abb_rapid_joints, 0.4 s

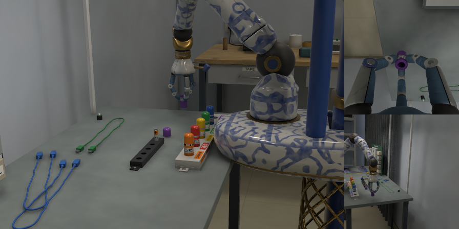R joints 5 39 -45 106 35 49 -127, 413 -286 75, 0 -2 -100, 50 87 -2, 22, tips 0 -19 145, 16 9 145, -17 10 145. Torso joints 507. Base. Camera -12 1344 489, 27 -92 -28, -96 -27 -2
MoveAbsJ [4.7,39.2,-44.8,105.9,34.8,49.1,-126.6], vmax, fine, tool0;
g_MoveTo 21.9;
Set_thumb [0.0,-19.1,145.4];
Set_index [16.0,9.0,144.9];
Set_middle [-16.8,9.6,145.1];
Set_torso [507.4];
Set_base [0.0,0.0,0.0];

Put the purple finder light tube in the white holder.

MoveAbsJ [-5.6,25.9,-52.8,123.0,28.6,44.0,-125.8], vmax, fine, tool0;
g_MoveTo 7.3;
Set_thumb [0.0,-9.2,141.2];
Set_index [3.3,1.9,138.0];
Set_middle [-3.1,2.4,138.1];
